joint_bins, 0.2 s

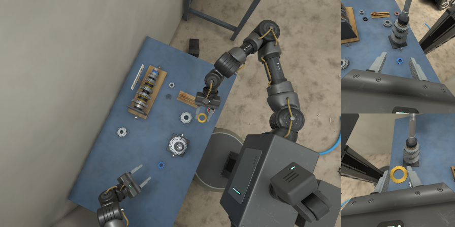R joints 79 61 -71 134 -54 25 -108, 364 -162 245, -16 75 -64, 98 20 -1, 47. L joints 106 39 -123 87 -42 59 -145, 512 202 208, -38 -66 -65, -87 50 0, 62. Torso joints 713. Camera 467 -16 1231, 5 -10 -99, -91 -41 0

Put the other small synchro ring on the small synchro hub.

142 103 134 120 123 132 145 72 128 128 128 128 128 128 128 144 128
